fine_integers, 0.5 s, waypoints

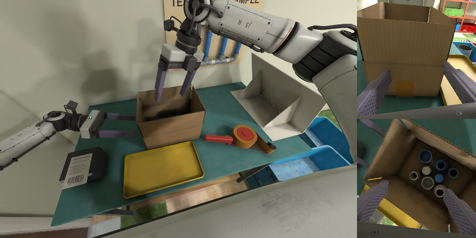R 503 -78 1048, 1 30 -95, 38 -88 -28, 108. L 499 104 919, -9 -95 -29, -97 2 23, 100. Base. Head -14 50. Camera 145 -18 1338, 62 -16 -77, -24 -97 0
50266,-7836,104818,-27896,-5415,-977,10842,49865,10409,91882,14820,-12774,8420,10024,0,0,0,-2445,8744

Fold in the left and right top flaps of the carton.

52400,-13043,105785,-25792,-9762,-2358,10842,47925,10610,94974,14710,-13997,8626,10025,2,-1,-3,-2447,8742
